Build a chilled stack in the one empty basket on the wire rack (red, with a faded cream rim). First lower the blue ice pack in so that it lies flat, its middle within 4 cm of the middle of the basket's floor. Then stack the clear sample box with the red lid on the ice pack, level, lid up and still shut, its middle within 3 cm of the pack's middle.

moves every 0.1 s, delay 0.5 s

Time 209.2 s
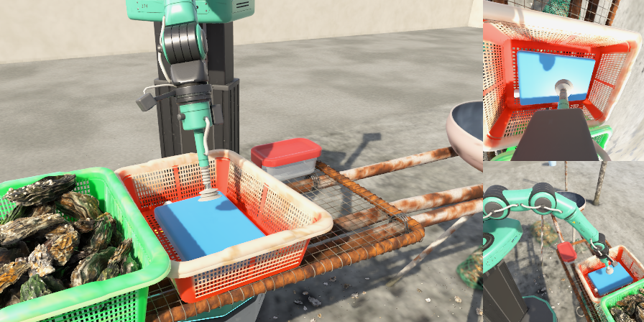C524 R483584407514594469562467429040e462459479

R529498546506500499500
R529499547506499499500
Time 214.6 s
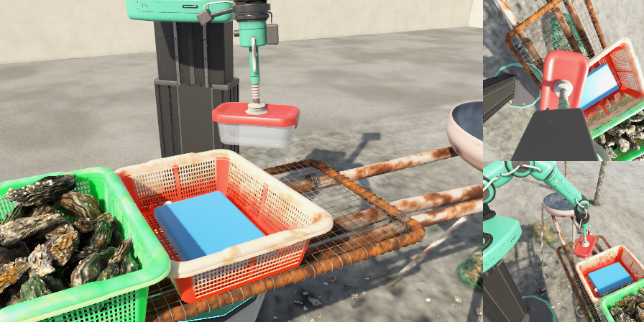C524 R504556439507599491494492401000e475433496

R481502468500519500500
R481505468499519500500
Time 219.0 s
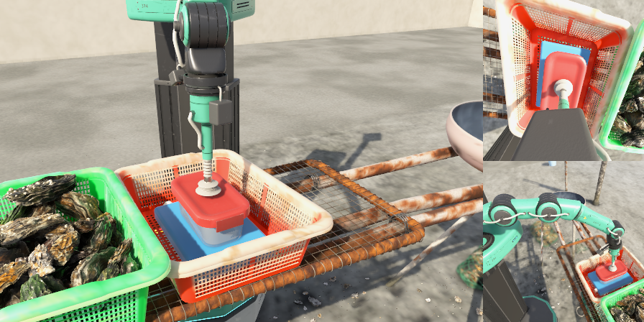C524 R483578402500600491426494432040e465473476

R500456501485500496500
R499464501488500497500
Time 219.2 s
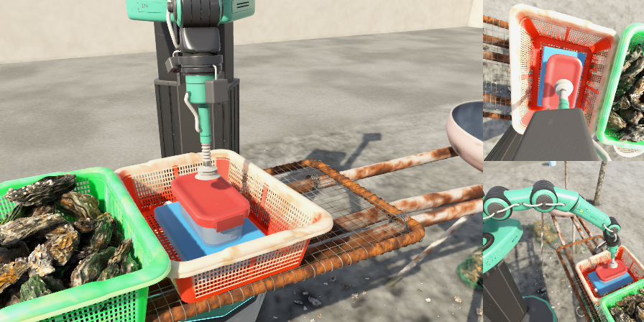C524 R482570402505598481426491433040e464461478

R499475500492500498500
R500484500495500499500
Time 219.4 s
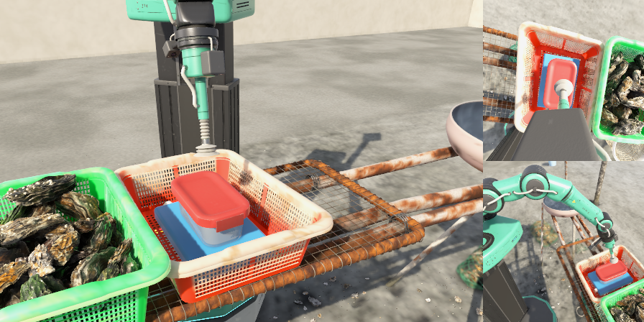C524 R482560403508595469425485435040e463447483

R500492501498500499500
hold
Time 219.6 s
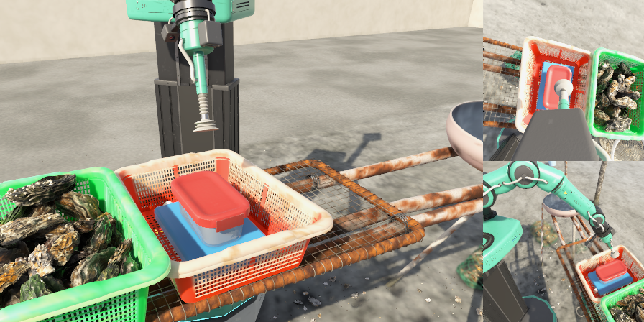C524 R482549403510590457425479437040e462437489

hold
hold
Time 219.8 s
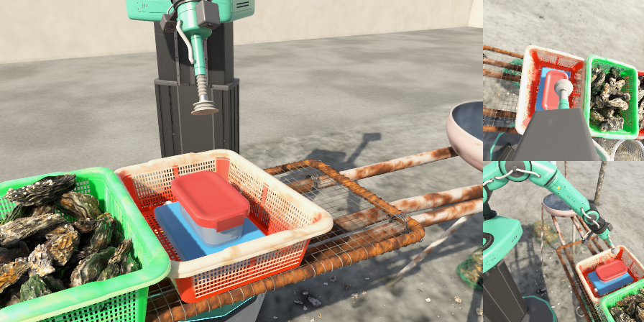C524 R482542403512586450424475439040e460431493

hold
hold
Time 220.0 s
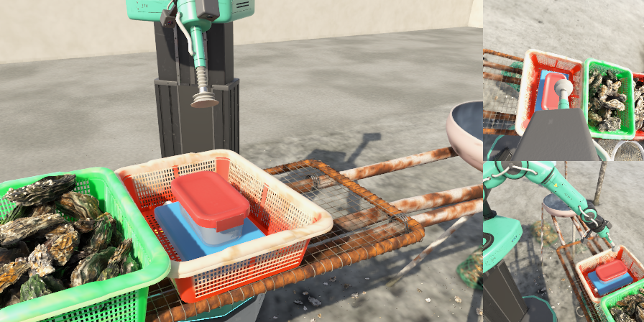C524 R482540402512584447424474440040e460428495

R498498502
R498497503
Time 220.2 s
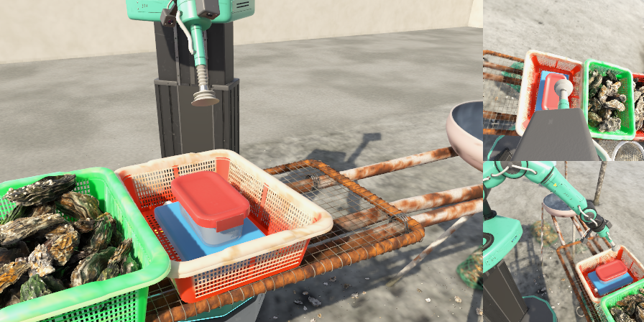C524 R483540402513584447424474440040e460428495

hold
hold
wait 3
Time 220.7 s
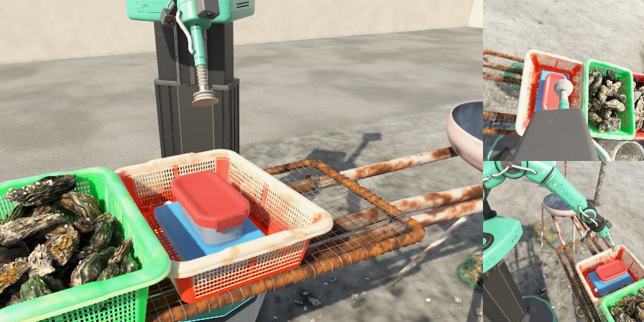C524 R482540403513584447424474440040e460428495

hold
hold
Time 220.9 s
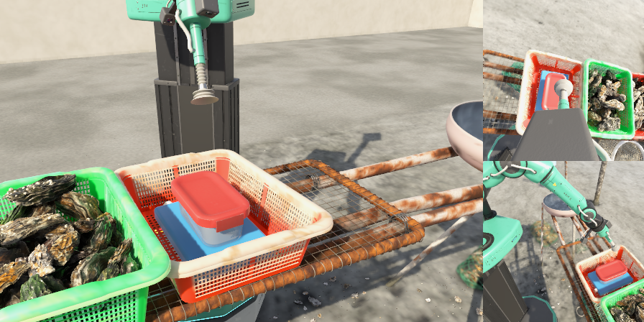C524 R482539403513584447424474440040e460427496

hold
hold
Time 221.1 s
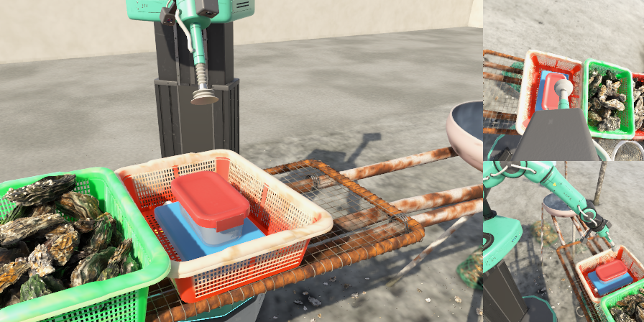C524 R482539403513584447424474440040e460428496

hold
hold
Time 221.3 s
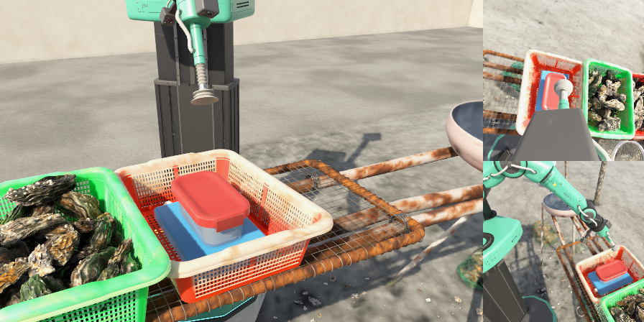C524 R482539403513584447424474440040e460428496

hold
hold
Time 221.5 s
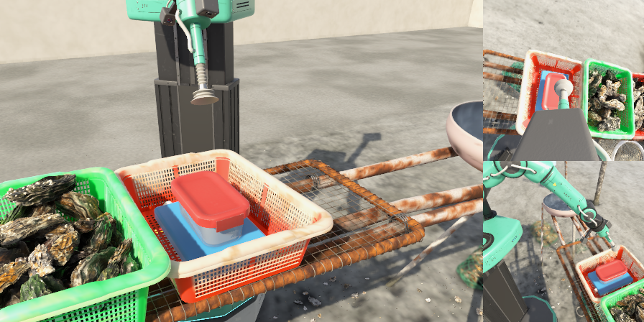C524 R482539403513584447424474440040e460428496

done
